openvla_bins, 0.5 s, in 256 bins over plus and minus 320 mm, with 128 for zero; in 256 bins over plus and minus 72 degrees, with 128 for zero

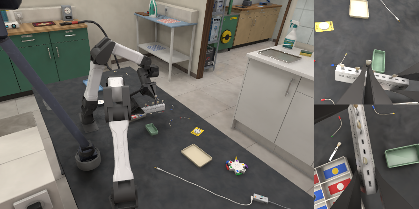R -81 32 1154, 45 62 65, 42 50 -76, 27. L -12 -40 1154, 33 90 -29, -89 20 -40, 4. Camera 727, 3 -85 -53

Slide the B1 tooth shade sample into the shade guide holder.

128 128 128 128 128 128 74 128 131 130 124 128 127 12
